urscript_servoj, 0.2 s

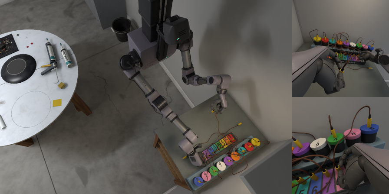R joints 57 -13 31 7 -39 49, 796 -45 51, 24 69 -68, 89 -43 -13, 0, tips 13 35 110, 22 55 109, 5 45 63, -12 43 56, -28 40 50. L joints 29 -3 120 23 -103 48, 562 146 206, 8 -71 -70, -96 -24 13, 0, tips 15 -36 108, 22 -57 110, 5 -46 62, -12 -43 56, -28 -40 51. Torso joints 513. Base. Camera 659 -432 1367, -33 19 -92, 50 86 -1
servoj([0.9931, -0.2250, 0.5471, 0.1177, -0.6767, 0.8542]) # right
rq_move(255) # right
set_thumb([0.013, 0.035, 0.110]) # right
set_index([0.022, 0.055, 0.109]) # right
set_middle([0.005, 0.045, 0.063]) # right
set_ring([-0.012, 0.043, 0.056]) # right
set_little([-0.028, 0.040, 0.050]) # right
servoj([0.5102, -0.0482, 2.0956, 0.4012, -1.7986, 0.8297]) # left
rq_move(254) # left
set_thumb([0.015, -0.036, 0.108]) # left
set_index([0.022, -0.057, 0.110]) # left
set_middle([0.005, -0.046, 0.062]) # left
set_ring([-0.012, -0.043, 0.056]) # left
set_little([-0.028, -0.040, 0.051]) # left
set_torso([0.513])
set_base([0.000, 0.000, 0.0000])

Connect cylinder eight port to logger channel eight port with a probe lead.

servoj([0.9969, -0.2243, 0.5447, 0.1231, -0.6774, 0.8556]) # right
rq_move(253) # right
set_thumb([0.013, 0.034, 0.110]) # right
set_index([0.022, 0.056, 0.109]) # right
set_little([-0.027, 0.039, 0.051]) # right
set_thumb([0.017, -0.043, 0.105]) # left
set_index([0.021, -0.049, 0.105]) # left
set_ring([-0.012, -0.042, 0.056]) # left
set_little([-0.027, -0.039, 0.051]) # left
